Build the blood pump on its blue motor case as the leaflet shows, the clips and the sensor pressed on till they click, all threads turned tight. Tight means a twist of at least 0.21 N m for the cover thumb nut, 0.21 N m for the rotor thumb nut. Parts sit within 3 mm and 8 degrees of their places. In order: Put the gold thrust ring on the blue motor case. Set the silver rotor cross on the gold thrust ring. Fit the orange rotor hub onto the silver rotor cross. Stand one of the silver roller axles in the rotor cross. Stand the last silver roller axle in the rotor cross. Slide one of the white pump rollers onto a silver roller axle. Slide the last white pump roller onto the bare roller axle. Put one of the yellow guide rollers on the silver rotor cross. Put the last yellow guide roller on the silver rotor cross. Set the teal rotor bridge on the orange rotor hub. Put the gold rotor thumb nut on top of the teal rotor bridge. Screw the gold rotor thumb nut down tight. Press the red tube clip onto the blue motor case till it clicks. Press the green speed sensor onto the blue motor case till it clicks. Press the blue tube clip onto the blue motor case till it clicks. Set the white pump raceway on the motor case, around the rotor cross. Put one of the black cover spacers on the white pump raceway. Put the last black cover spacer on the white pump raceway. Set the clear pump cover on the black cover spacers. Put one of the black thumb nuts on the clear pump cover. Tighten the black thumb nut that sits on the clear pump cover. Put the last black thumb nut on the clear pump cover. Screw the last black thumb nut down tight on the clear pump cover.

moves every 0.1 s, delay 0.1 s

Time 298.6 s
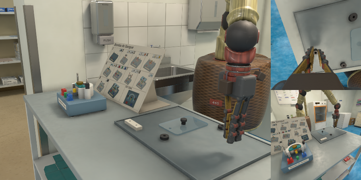C516 R566577420500600499460501592015e592435492

R459487539
R459487539
R458488539
R458488540
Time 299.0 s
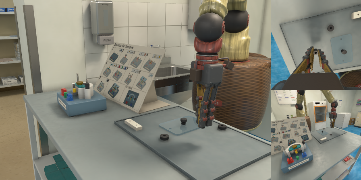C516 R549572436500600499461501592015e584429502

R458488540
R458487539500501501500
R458488539
R458488539
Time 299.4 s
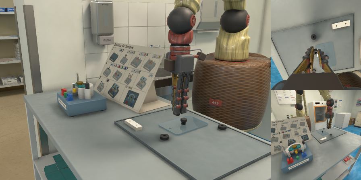C516 R532568451500600499462501592015e577425512

R458488540
R458488540501501500500
R458488539
R458487538
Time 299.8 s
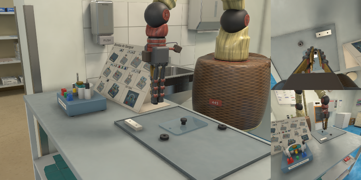C516 R514563467500600499462501593015e570422521

R459487539
R459487539
R459488539
R459488538501501501500
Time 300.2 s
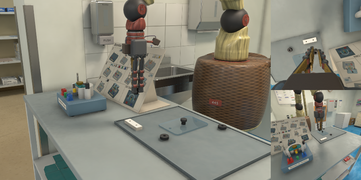C516 R497559483500600499463501593015e563421529

R458488538
R459488538
R460488538
R460488538
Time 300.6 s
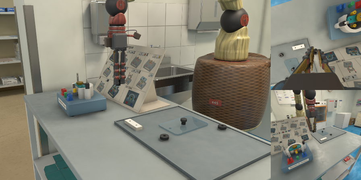C516 R482555496500600500464500593015e555423537

R459487538
R460488538
R460487538500501501500
R460487538
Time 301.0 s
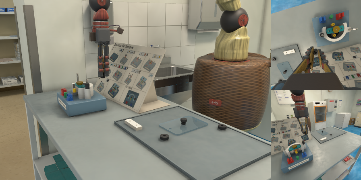C516 R462550514500600500464500593015e547426544

R460487538
R460489538
R462491537
R464494534501501501500
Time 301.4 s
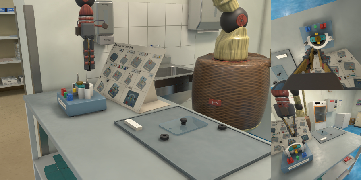C516 R445546529500600499464501593015e538431551

R470498528
R478502521
R488506513
R496507506
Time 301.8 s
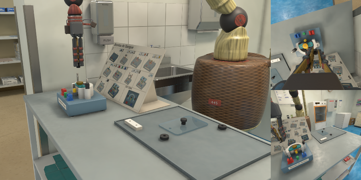C516 R432546541500600500465500594015e530439556

R501507502
R502503500
R501500500
hold
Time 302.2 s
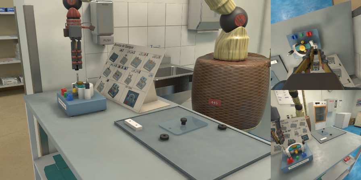C516 R431549543499600500465500594015e529441556

hold
hold
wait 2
R503498500
R504498499
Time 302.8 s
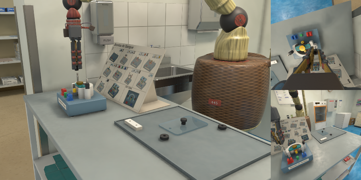C516 R430549543499600500465500594015e529442556

hold
R503497499
hold
hold
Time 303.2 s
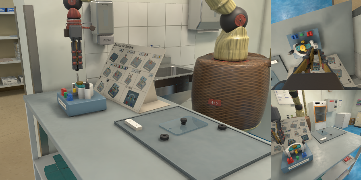C516 R431549542499600500465500594015e529441556

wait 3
R502502501
R502506501
R502508501
R501506500
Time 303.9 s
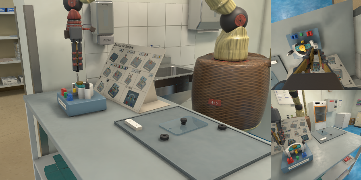C516 R431551543500600500465500594015e529442556

R501504500
R502503500
hold
hold
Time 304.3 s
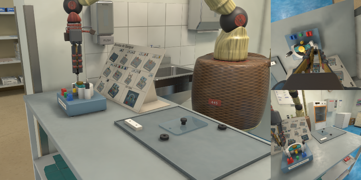C516 R431553542500600500465500594015e528443556

hold
hold
R502503500
R502508500
R502515500
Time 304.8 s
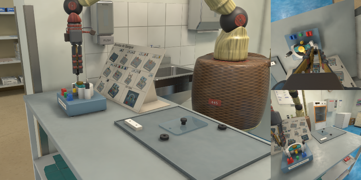C516 R431554542500600500465500594015e528443556

R501517500
R502516501
R502510501
R502505501
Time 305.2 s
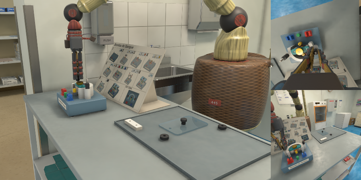C516 R431561543500600500465500594015e526447556

R502502500
R502500500
hold
hold
R502499500500500500515
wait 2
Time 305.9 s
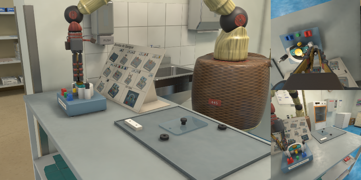C516 R431563543499600500465500594015e526448556

hold
hold
hold
hold
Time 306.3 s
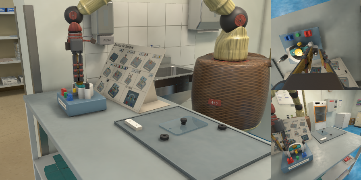C516 R431563542500600500465500594030e526448556

hold
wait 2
R501491500
R502483500
R504472499
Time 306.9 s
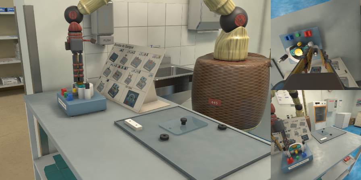C516 R431563542500600500465500594030e526447556

R509466496500502500512
R518467489500505500500
R530475482500509500500
R541488474500513500500
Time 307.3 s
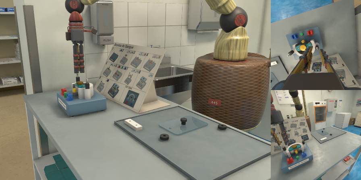C516 R433552541499600500467500594030e531439555

R547497470500516500500
R550506469500517499500
R549509469499517499500
R549511470499517499500
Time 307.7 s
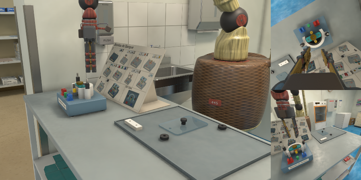C516 R452550529498600500488499599042e542429550

R549511470500517499500
R550511469500517499500
R550511469499517499500
R549511469499517500500
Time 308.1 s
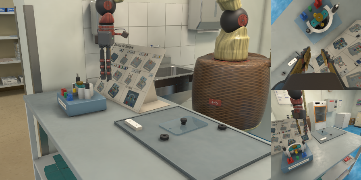C516 R471555516499600501513500599042e552423545

R549511470500517500500
R549511469500517499500
R549512469499517499500
R549512470499517499500
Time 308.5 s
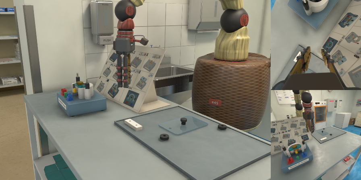C516 R491560504499600501536500593042e561420539

R549512470499516499500
R549511469499516500500
R549511469500517500500
R549511470500517500500
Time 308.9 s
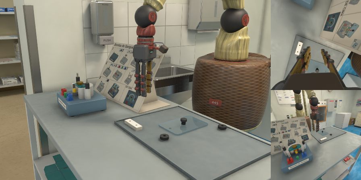C516 R508565493499600500555500584042e568419532

R548512470499517499500
R547513471499517499500
R544512473499515499500
R537512477499511499500
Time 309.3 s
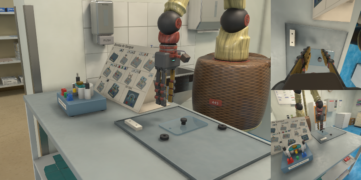C516 R530571478499600501575500566042e576420524

R529511482499507499500
R519509489
R511507494499501500500
R504505498
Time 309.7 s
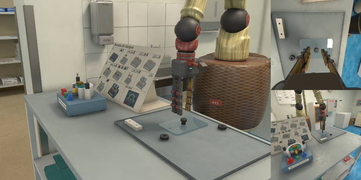C516 R543576470499600501582500557042e580422518

R501503501
hold
R500499501
hold
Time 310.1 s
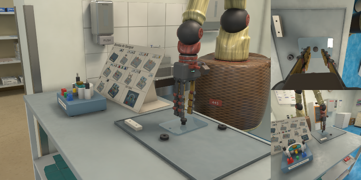C516 R544578469499600500582501557042e580423517

hold
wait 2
R498499502
R497499503
hold
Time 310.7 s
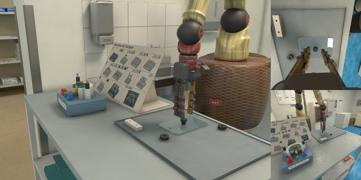C516 R544578469499600500582501557042e580423517

hold
hold
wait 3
R500504501
R500510501
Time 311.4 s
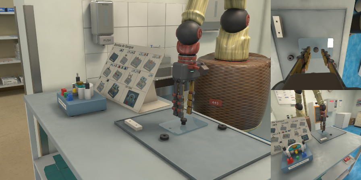C516 R543579470499600500582501557042e580423517

R500514501500500499500
R500512501
R500508501
R501505502
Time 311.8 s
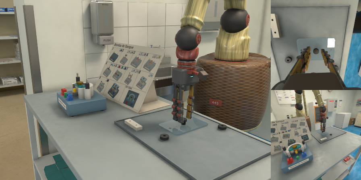C516 R543584469500600501582500557042e578426514

hold
hold
hold
R500498501499500500469
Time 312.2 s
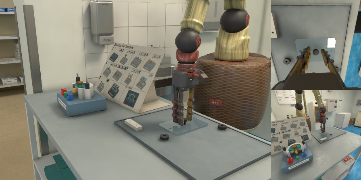C516 R544585470500600500582500557042e577427514

Re494500493
hold
hold
R499499501
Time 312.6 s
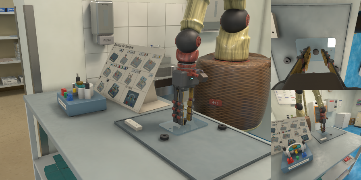C516 R544585470500600500582500557042e577427513

hold
hold
hold
hold
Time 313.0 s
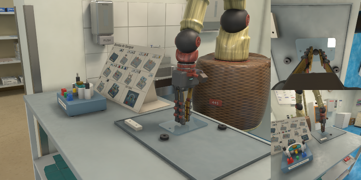C516 R543585470500600500582500557022e577427513

hold
hold
hold
R500492501
R500484501
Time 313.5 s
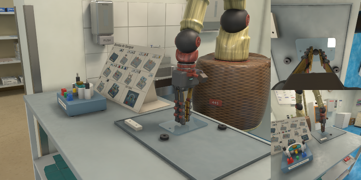C516 R543585470500600500582500557022e577427513

R500470501
R500459502
R500450502
R497449503501499500500
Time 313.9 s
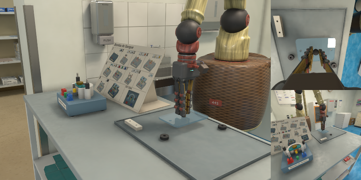C516 R543575470500600499582501557022e581420518

R489453507501495500500
R478461512501490499500
R467469518500486499500
R459477523500483499500
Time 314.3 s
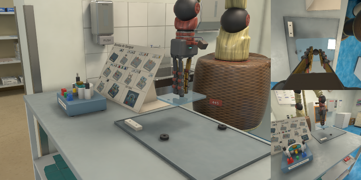C516 R540557472500600500578501562022e585411528

R456484526500481500500
R455490527500480500500
R455492526500480501500
R455494527501481501500
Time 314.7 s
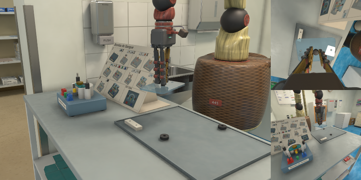C516 R524551480501600499563500578022e579410533

R455495527501481501500
R455495527500480501500
R454495526500480501500
R455495526500481500500
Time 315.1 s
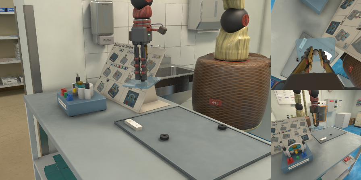C516 R503549492501600499535500594022e570413537

R455495526501481500500
R455495526500481501500
R456494526500480501500
R457495526500480501500
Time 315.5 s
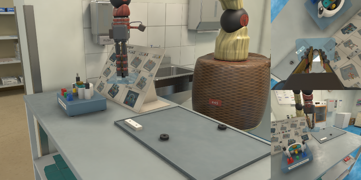C516 R484547502502600500509500600022e560417540

R456494526501481501500
R456495526501481501500
R455494525500481501500
R456495525500481501500
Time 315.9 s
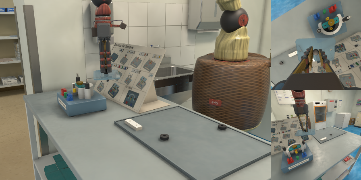C516 R466546513502600501481500598022e549423544

R458495525500481501500
R461497524500483501500
R467498520500488501500
R474500516501492501500
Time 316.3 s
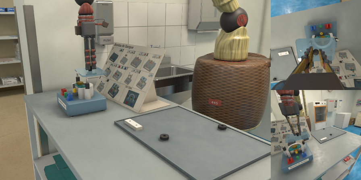C516 R447545523502600501456500590022e539431547

R483501510
R490502506
R496502503
R500501501
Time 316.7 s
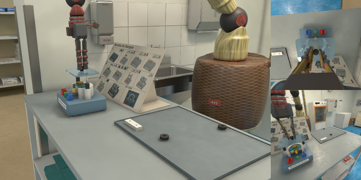C516 R439546528502600502449499586022e533437549

hold
hold
hold
hold
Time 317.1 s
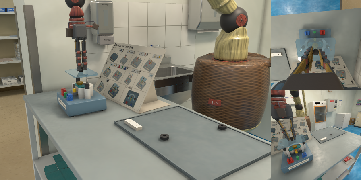C516 R438547528501600502450499586022e533438549

hold
R503498500
R504497499
hold
R502497500
hold
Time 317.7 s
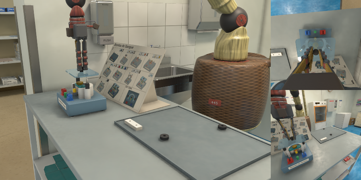C516 R439547528501600502450499586022e533437549

hold
hold
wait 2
R502501500
R502505500
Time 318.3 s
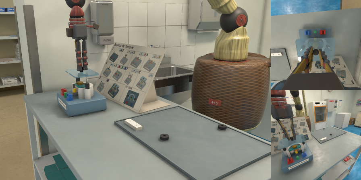C516 R439547528501600502450499586022e533437549

R502507500
R502506500499500501500
R502504500
R502502501
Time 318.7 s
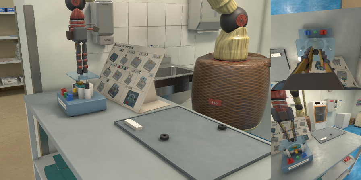C516 R439550528501600501450499586022e532438549

hold
hold
hold
R502501500
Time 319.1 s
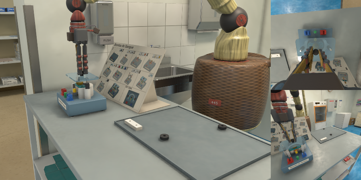C516 R439552528501600501450500586022e532439549

R502504500
R502506500
R501505500
R502503500
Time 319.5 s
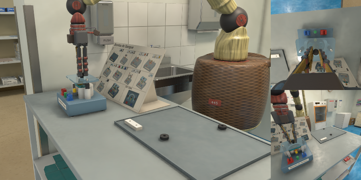C516 R439554528501600501450500586022e532440549

R502501501
hold
hold
R502499500
R502500500500500500514
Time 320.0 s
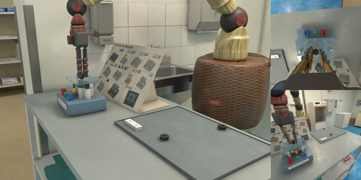C516 R439555528500600501450500586022e531440549

hold
hold
hold
hold
hold
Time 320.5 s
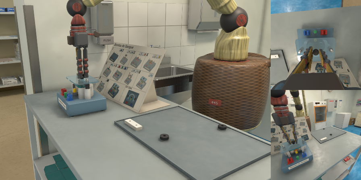C516 R439556528501600501450500586028e531441549

hold
hold
hold
hold
R501491500
